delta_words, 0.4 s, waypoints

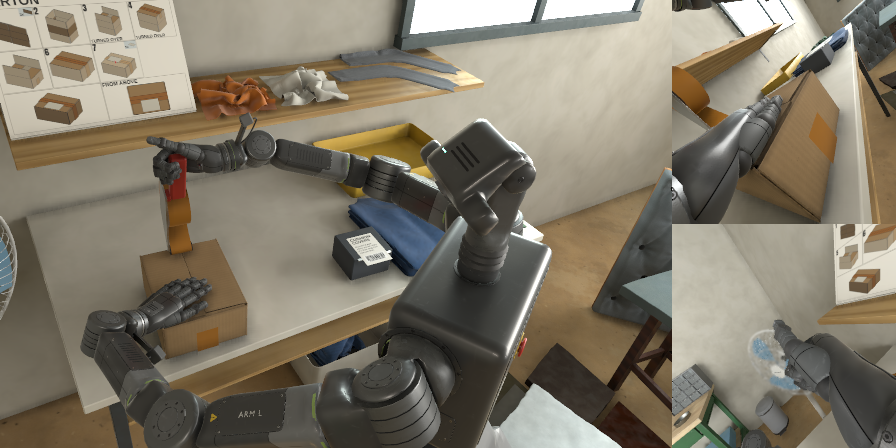R -281 626 932, -42 25 -87, -90 -22 37, 0, tips 66 94 79, 22 44 73, 5 42 70, -12 44 73, -30 52 82. L -242 957 860, 22 90 39, -46 44 -77, 30, tips 52 -105 74, 27 -145 95, 4 -154 102, -18 -145 97, -40 -123 85. Base. Camera 1805, 6 60 80, 99 -10 0

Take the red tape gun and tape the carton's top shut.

R right 10 down 5 near 20 tipaway 0t498502501i500500497m500501497r500501498l500500498 L down 3 near 1 tipnear 2 close 3t499500500i500501501m500504504r500503503l500500500 B500500500
